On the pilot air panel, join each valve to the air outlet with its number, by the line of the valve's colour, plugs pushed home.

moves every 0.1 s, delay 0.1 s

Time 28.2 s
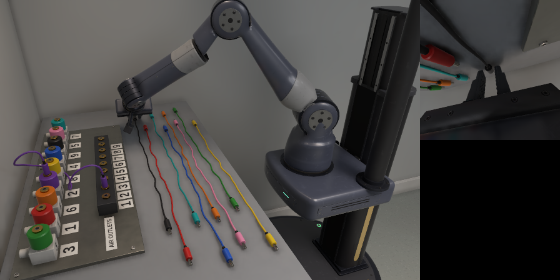C528 R433618519481565574403500475021e511529475

R500500501
hold
R501497500
R501485499497503503500
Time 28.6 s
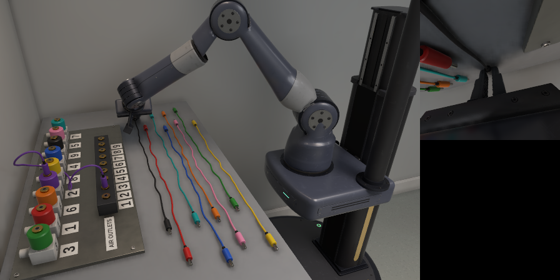C528 R432619520482565574403501475011e510530476

R501471496492507506500
R501462490487512509500
R500459484483515511500
R499460480481516512500
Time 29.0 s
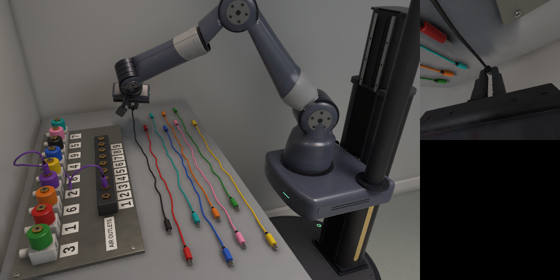C528 R432606517484573566401488490011e515525476

R499464478481517512500
R499465477481517513500
R499466477481517513500
R499469477481517512500
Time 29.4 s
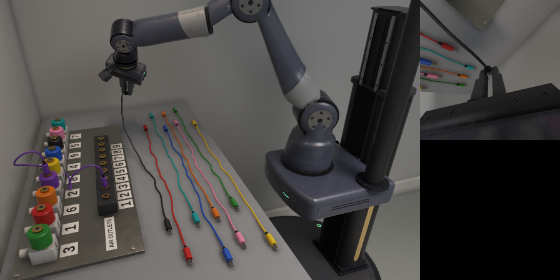C528 R432590507483587547407470521011e523519477

R498472476481517513500
R497477475481517513500
R496482474481517513500
R495488473481517513500
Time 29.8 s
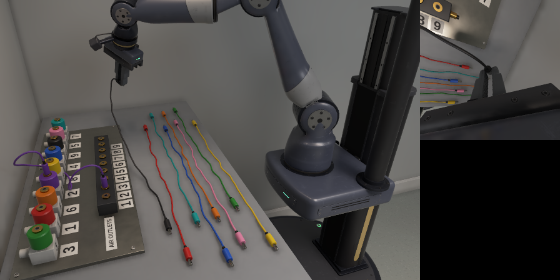C528 R431580497477593529421465550011e528516477

R495493473481516512500
R494498471480516513500
R492503470480517513500
R491508470481517513500
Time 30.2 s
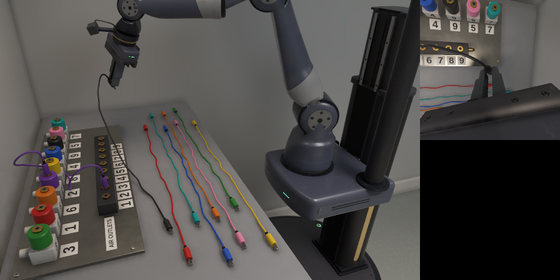C528 R428577483461592507447472580011e533513477

R491511470481516513500
R492514470481516513500
R492518472482516512500
R493525479487512509500
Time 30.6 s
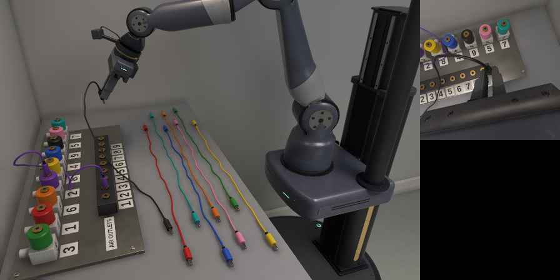C528 R423583470445583494474490596011e537511475

R495529488492507506500
R497530495496503503500
R499528499498501502500
R499526500499501501500
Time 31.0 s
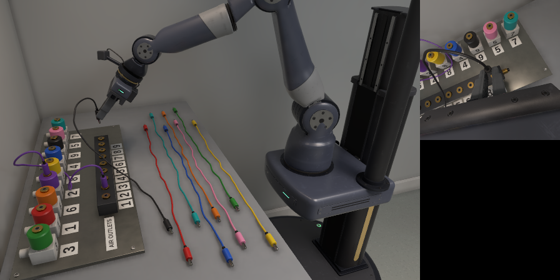C528 R421596465438578491484499599011e534512473

R500523500499501501500
R500513500
hold
hold
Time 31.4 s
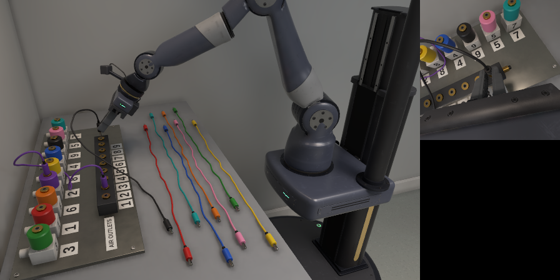C528 R421604465437577491485500599011e530515473

R501499500
R501500500
R500502500
R500504501499500500500
R500505501
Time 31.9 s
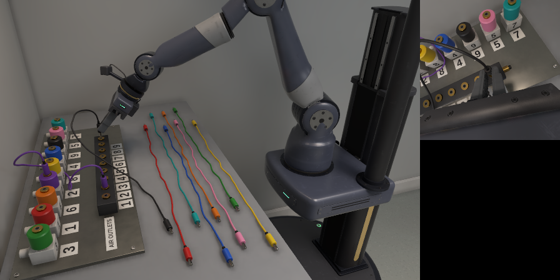C528 R421605465437577491485500599011e530515473

R501507500
R501509500
R501512500
R501515500500500499500
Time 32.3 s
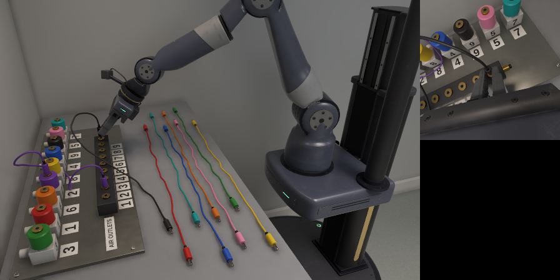C528 R421607465436576490485501599011e528515473

R501517500
R501516500
R501512500
R501505500
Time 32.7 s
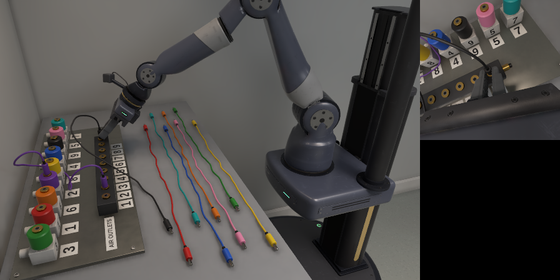C528 R421609465435575490486501599011e527516473

R501499500
R501497500
hold
hold
